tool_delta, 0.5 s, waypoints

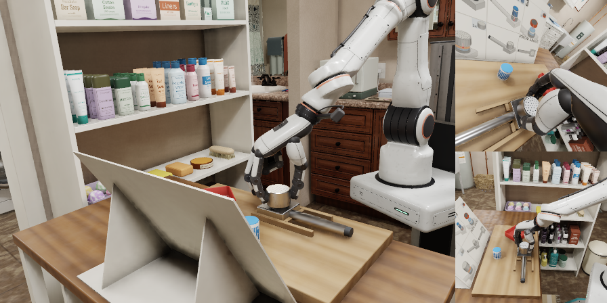R 101 358 841, 1 100 0, -100 1 0, 51, tips 20 29 176, 33 101 178, 8 101 178, -14 60 80, -31 59 73. Base. Camera 446, -2 28 96, 100 6 0

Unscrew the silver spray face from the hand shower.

R500502499498501460485t503527494i498486497m500486496r500500500l501500500 B500500500
